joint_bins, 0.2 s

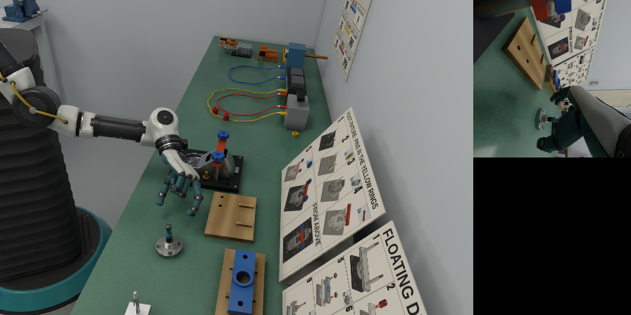R joints 21 21 55 -43 -73 44, 422 -577 882, -46 -52 -72, 63 -76 14, 78, tips 15 0 124, 24 93 125, 7 93 125, -10 40 66, -21 39 59. Torso joints 442. Base. Camera 247 -1192 1511, 38 71 -59, 91 -41 10

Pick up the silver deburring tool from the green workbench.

114 135 127 126 157 100 208 128 128 128 128 128 128 128 128 128 128 128 128 128 128 128 128 128 128 128
